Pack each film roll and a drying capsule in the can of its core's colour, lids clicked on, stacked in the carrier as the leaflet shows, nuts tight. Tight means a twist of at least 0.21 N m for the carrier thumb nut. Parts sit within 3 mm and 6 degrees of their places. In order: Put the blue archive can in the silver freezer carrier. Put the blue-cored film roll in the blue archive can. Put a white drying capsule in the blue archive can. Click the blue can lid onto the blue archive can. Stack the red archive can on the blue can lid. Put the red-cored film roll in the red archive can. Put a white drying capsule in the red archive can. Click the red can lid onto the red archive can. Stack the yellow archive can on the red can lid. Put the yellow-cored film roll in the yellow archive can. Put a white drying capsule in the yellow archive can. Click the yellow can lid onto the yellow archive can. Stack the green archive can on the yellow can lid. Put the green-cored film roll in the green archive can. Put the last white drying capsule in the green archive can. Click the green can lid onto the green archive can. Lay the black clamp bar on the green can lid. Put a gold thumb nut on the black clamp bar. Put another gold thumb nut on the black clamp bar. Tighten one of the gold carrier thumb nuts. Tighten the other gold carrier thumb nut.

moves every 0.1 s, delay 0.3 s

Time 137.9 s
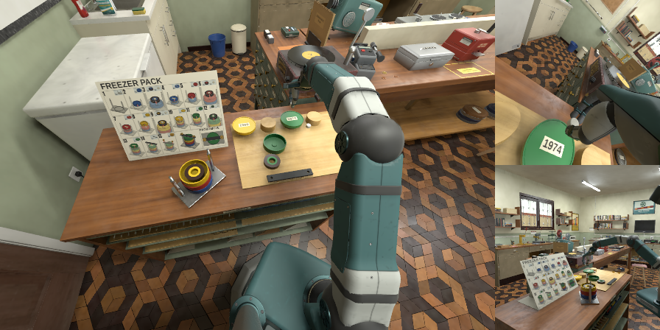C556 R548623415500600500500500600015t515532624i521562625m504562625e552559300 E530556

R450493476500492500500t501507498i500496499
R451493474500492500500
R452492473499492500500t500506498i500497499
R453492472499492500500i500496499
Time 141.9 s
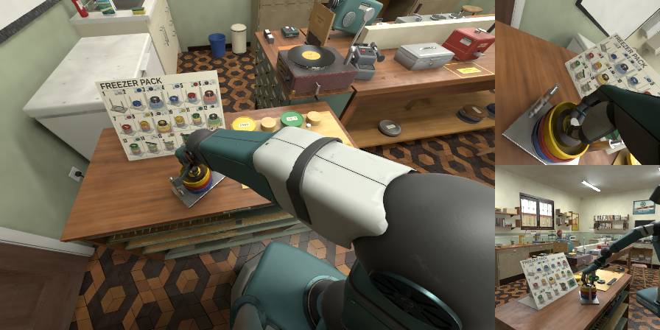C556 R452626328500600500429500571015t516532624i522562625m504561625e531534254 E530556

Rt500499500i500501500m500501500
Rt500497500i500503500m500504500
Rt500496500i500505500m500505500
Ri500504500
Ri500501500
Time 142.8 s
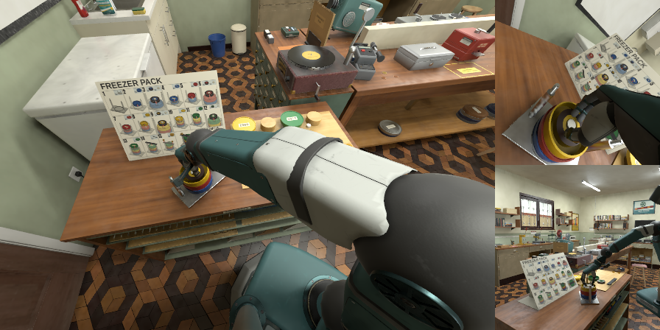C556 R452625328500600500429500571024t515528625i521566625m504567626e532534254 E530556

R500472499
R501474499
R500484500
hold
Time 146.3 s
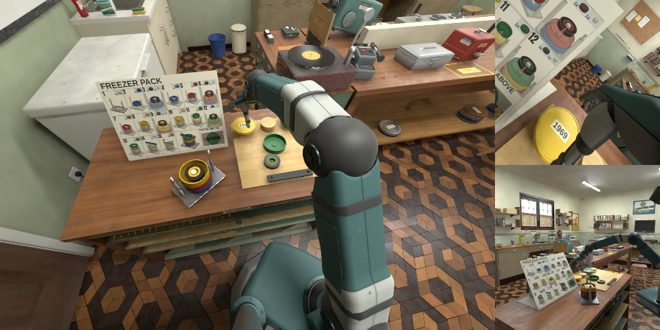C556 R495626399500600500470500595096t516480619i521613620m505613621e533552290 E530556

R500516499
R500523499
R500525499
R500522500
R500516500
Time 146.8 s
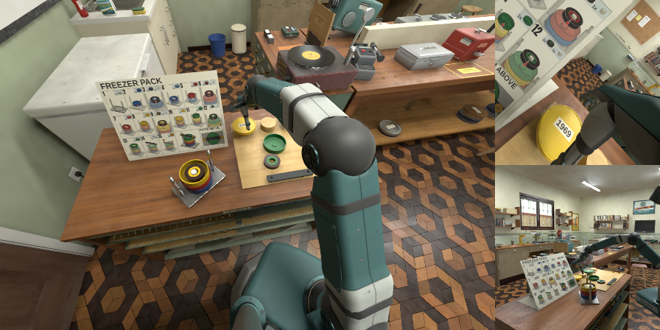C556 R495631398500600500470500595096t516480619i521613620m505613621e533553291 E530556

R500509500
hold
hold
hold
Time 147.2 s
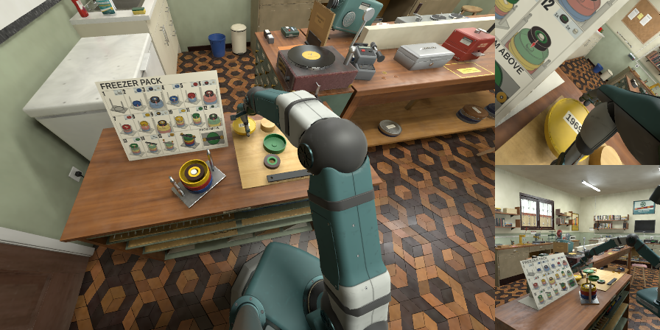C556 R495640398500600500470500595096t516480619i521613620m505613621e533555293 E530556

Rt500506503i500495503m500496503
hold
Ri500494503m500495503
Rt500504502i500494503m500494502
Rt500501501i500497501m500494501
Rt500498499i500499500
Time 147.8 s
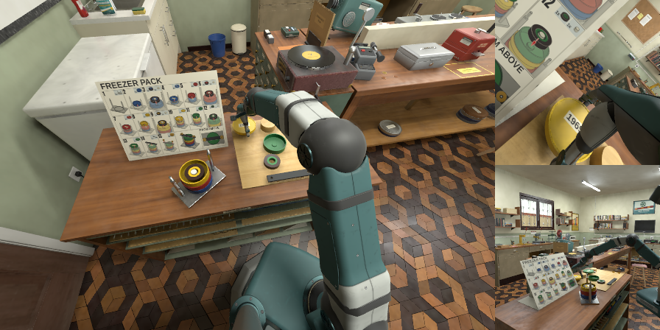C556 R495640399500600500470500595096t516484621i521610622m505610624e532555293 E530556

Rt500505501i500497501m499500500
Rt500513504i500495502m500500501
Rt500519505i500492503m500497501
Rt500520505i499490503m500495501
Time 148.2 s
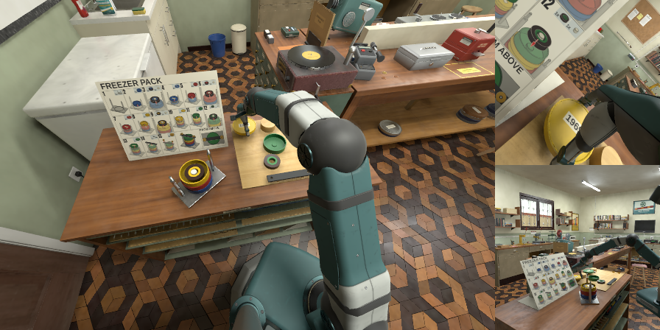C556 R495639399500600500470500595096t515483621i521606624m505604625e532555293 E530556

R500495500
R500485500t501518504
R501474496
R503469488
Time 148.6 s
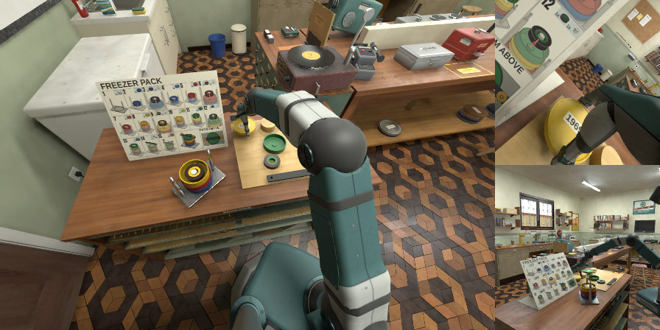C556 R495639399500600501470500595096t515486622i522606624m504605626e532555293 E530556

R503467478
R504467466499499500500
R498470460500497500500
R486474459500495500500
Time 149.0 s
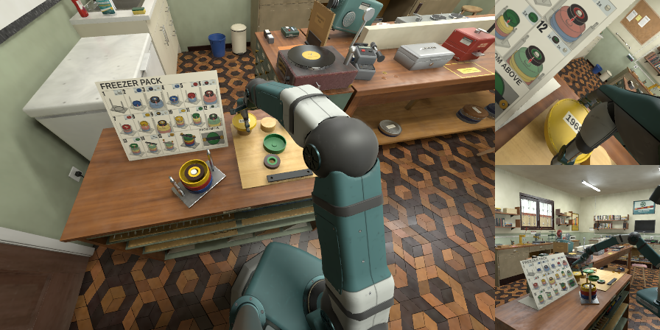C556 R496630396500600500470500595096t515486622i521606624m504605626e534551289 E530556

R476478460499493500500
R471479460499492500500
R470480459499492500500
R469482458499491500500
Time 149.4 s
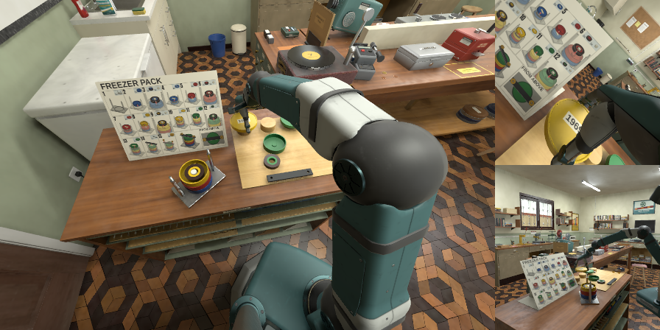C556 R494617380500600501466499594096t515486622i521606624m504605626e537540274 E530556

R468484458499491500500
R467486458499490500500
R464490459499490500500
R462495459499489500500
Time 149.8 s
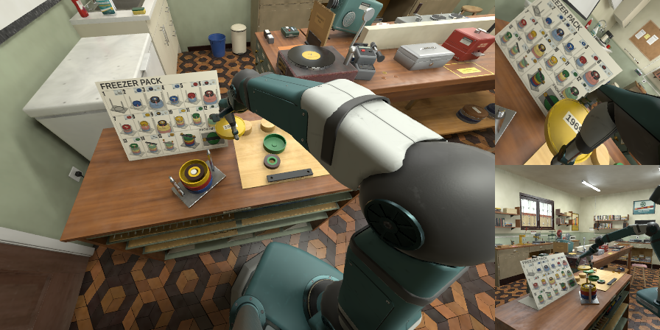C556 R482608362500600501454499589096t515486622i521606624m504605626e537535262 E530556

R461497460500489500500
R462499461500490500500
R467500465499491500500
R475500471499493500500
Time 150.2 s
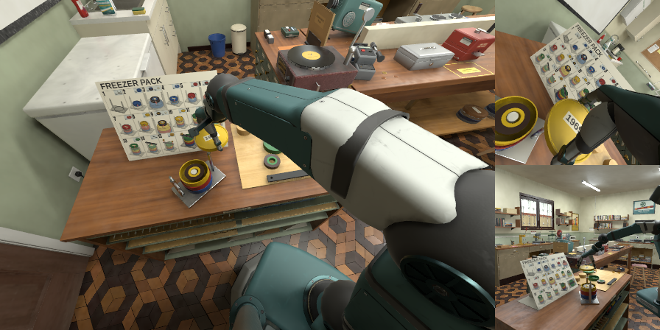C556 R467604345500600500441500581096t515486622i521606624m504605626e538533254 E530556

R484500480500495501500
R492500491
hold
R498500499499500500500
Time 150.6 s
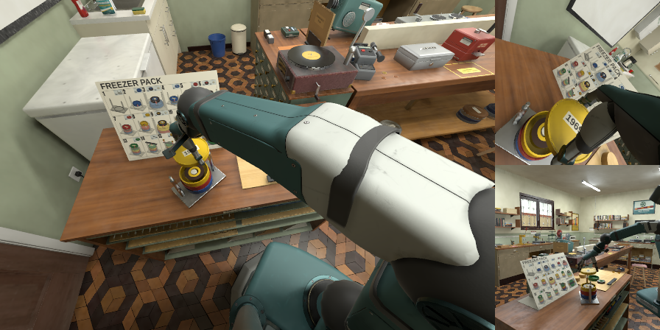C556 R454604331500600500431500572096t515486622i521606624m504605626e537532250 E530556

hold
hold
hold
hold
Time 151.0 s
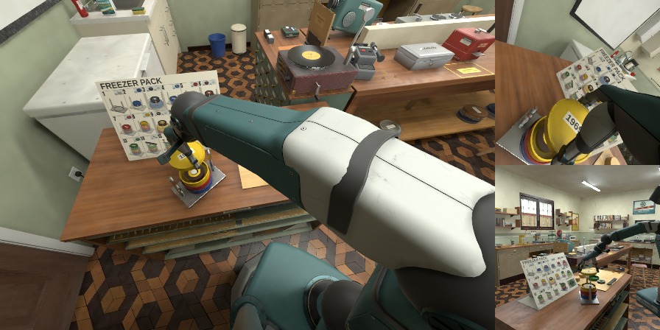C556 R452604329500600500429500571096t515486622i521606624m504605626e536532250 E530556

R500511500t501524505i500486504m500492501
R500523500t501526505i500485504
R500533501
R500538500i499484504
R500533500
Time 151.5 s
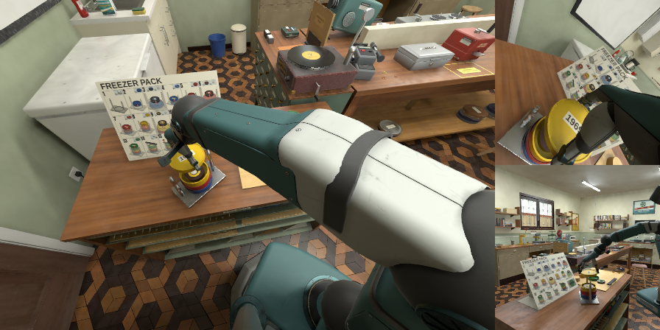C556 R452607329500600500429500571096t515487623i521606624m504604626e536532250 E530556

R500525500
R500518500
R501513500
R501510500
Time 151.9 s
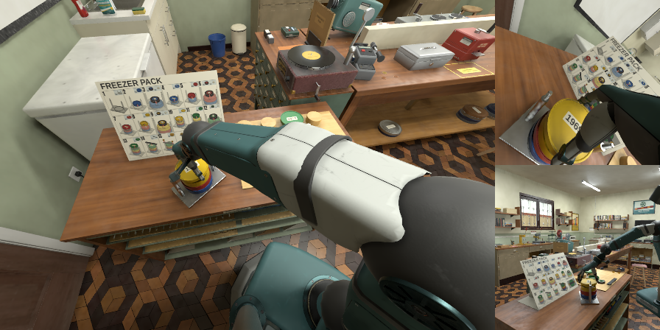C556 R452622329500600500429500571096t515487623i521605624m504604626e532534253 E530556

R500509500
R500511500
R500514500
hold
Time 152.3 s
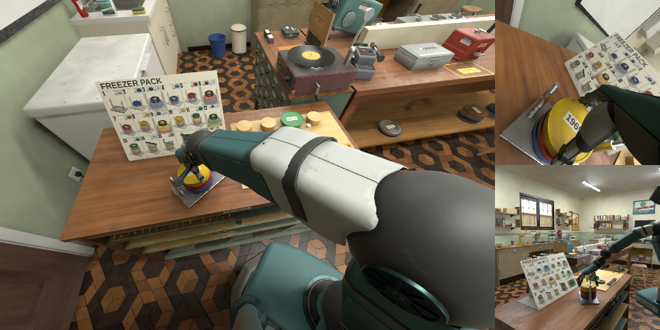C556 R452627329500600500429500571096t515486623i521605624m504604626e531534256 E530556

hold
R501506500
R501501500
R500501500
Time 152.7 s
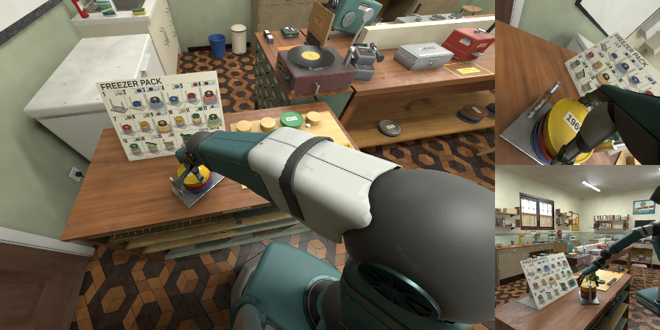C556 R451628329499600500430499571096t515485622i521605624m503604626e530535256 E530556

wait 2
Rt500513503i500492502m500496500
Rt500501500i500499500m500500501
Rt500498499i500502499m500502499
Rt500496498i500504498m500504498
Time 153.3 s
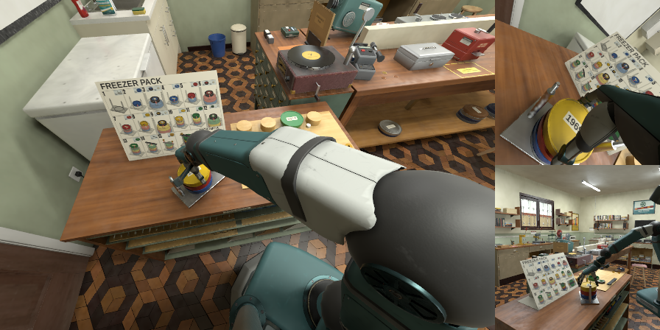C556 R452627329500600500430500571096t515486622i521605624m503604626e530535256 E530556

Rt500493496i500507496m500508495
Rt500495496
Rt500499499m501505498
hold
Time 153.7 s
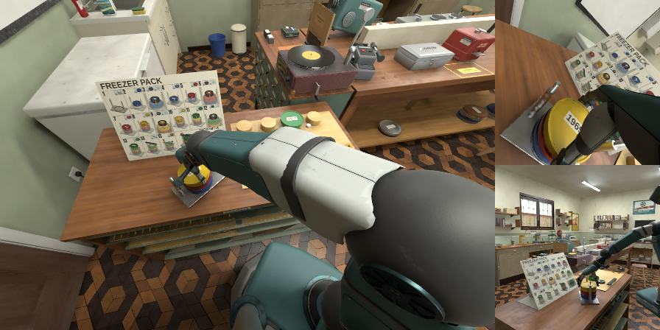C556 R452627329500600500429500571096t515483621i521608623m503607625e530535256 E530556

Rt500502501
hold
hold
R501488500t500511505i500489505m500487503
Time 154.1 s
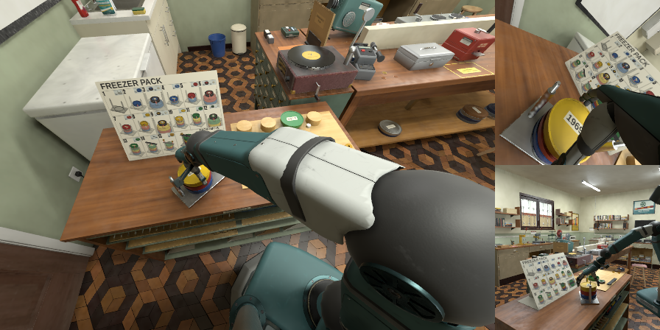C556 R452627329500600500429500571096t515480619i521613620m504613622e530535256 E530556

R501475500
R500462499t500510505i500490505m500489503
R501455501t500508502i500492502m500490501
R511462510501502501500t500507501i500486501m500487501
R523476519502505501500t500509500m500488500
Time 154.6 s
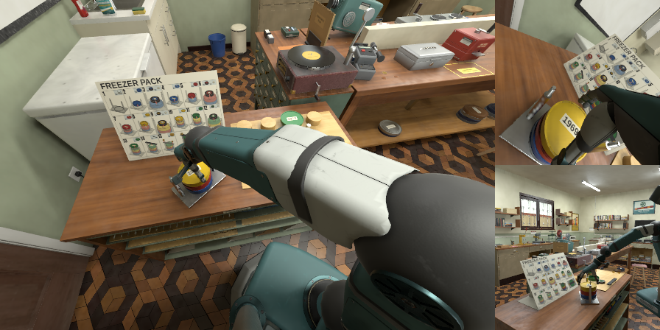C556 R452622329500600500429500571096t515488623i521605624m504604624e532534254 E530556

R533492526503507501500t500511500i500491499m500488500
R540505529504509501500t500510500i500491500m500488500
R544511529504509502500t500511500i500489500m500488500
R545512528505509501500t500510500i500488500m500488500
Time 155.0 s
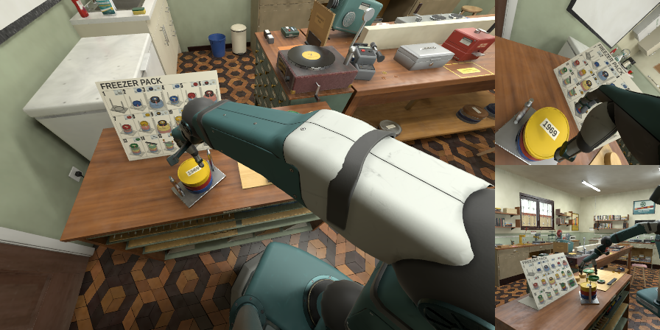C556 R457607333499600502432498573078t515498625i521591626m504590625e537532250 E530556

R547512526505509501500t500510500i500489500m500488500
R549512525504510500500t500510500i500487500m500488500
R550511523504510500500t500510500i500487500m500489500
R550512521505509500500t500510500i500493500m500494500
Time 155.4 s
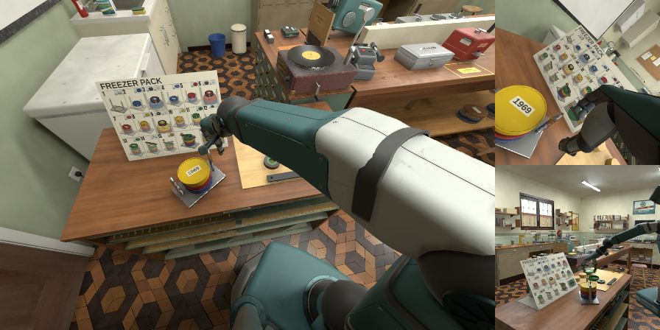C556 R474610345497600508443492582051t515511625i521579626m504576625e541531250 E530556

R551512518505509500500t500511500i500494500m500496500
R552512516505510500500t500502499i500497499
R553512513505510499500t501508498i500491498m500496499
R553513511505509499500t500503499i500497499m500499499
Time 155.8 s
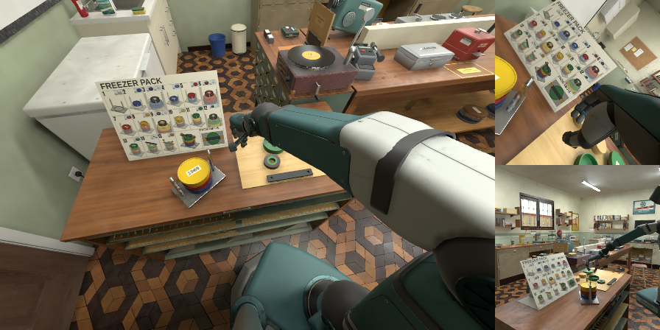C556 R495615355498599515455486588026t515522625i521564626m504562626e545531249 E530556

R552514509505509499500t501512497i500494498m500497498
R548516507504509499500t500501501i500503501m500502500
R534519504503506499500t500501500i500500501m500500501
R520520502502503499500t501507498i500496498m500498499
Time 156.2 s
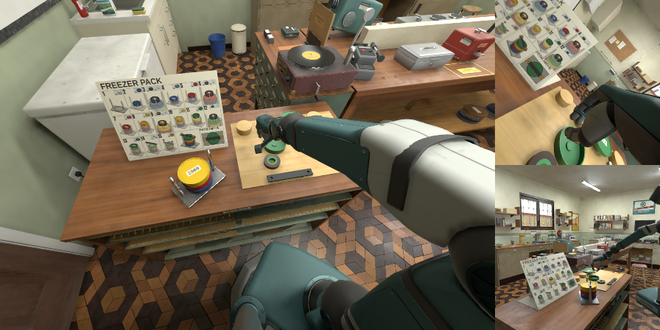C556 R516620360501598522468480593013t515530623i521558624m504559625e547531249 E530556

R510513501t500501500i500499500m499500500
Rt500498502i500504501m500502501
Rt499495502
hold
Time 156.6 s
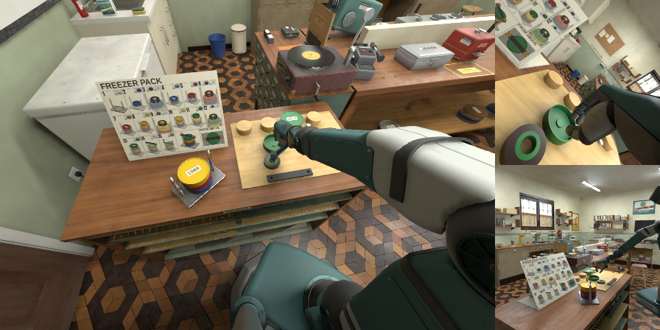C556 R531628362504597526477476594008t516535623i521557625m504559625e548531252 E530556

hold
hold
hold
R500509500
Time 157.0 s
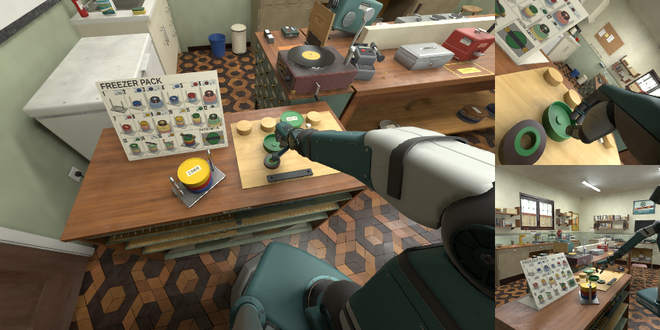C556 R532629362505596526477476594013t515533624i521561625m504561626e549531253 E530556

R500518500
R500524500
R500524500
R500521500500500500500
R500517500
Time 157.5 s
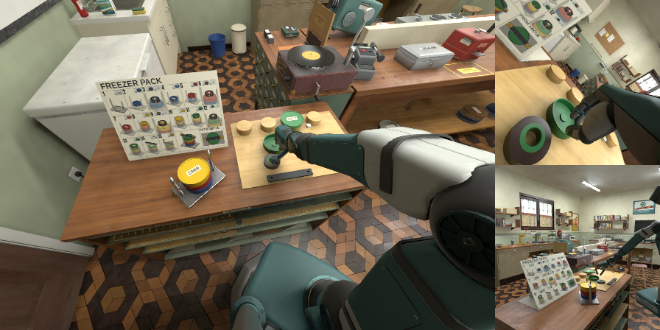C556 R532634362505596526477476594013t515533624i521561626m504561626e548532255 E530556

R500509499
R500503499
hold
hold
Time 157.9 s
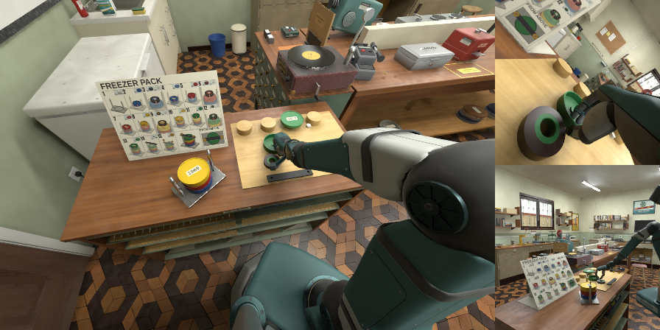C556 R532643362505596526477476594013t515533624i521561626m504561626e547534262 E530556

Rt500505500i500495500m500494500
hold
Rt500505500i500494499m500494499
Rt500504500i500494500m500499499
Rt500504500i500495500
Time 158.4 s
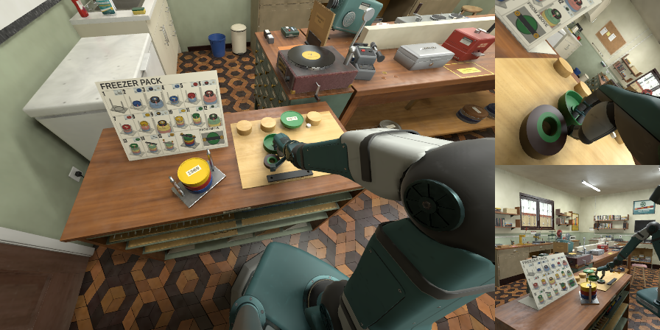C556 R532643362505596526477476594012t515534624i521560626m504560626e547534263 E530556

Rt500501500i500500499m500499500
Rt500506497i499496497m500497499
Rt501512495i499493496m500495498
R500498500t502515494i499490496m500495497
